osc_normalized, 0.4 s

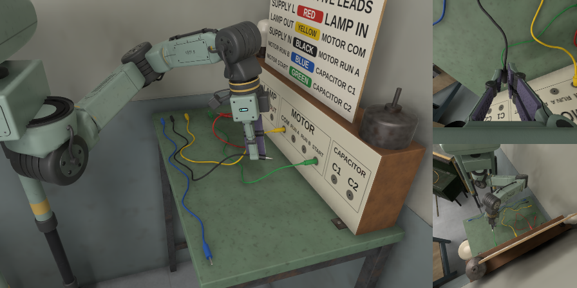R 664 -11 112, 19 -9 -98, 42 91 0, 11. Base. Camera 465 -607 504, 15 84 -52, 98 -17 1

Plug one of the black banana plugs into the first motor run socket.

[0.254, 0.360, 0.016, 0.001, -0.002, 0.595, 1.00, 0.000, 0.000, 0.000]
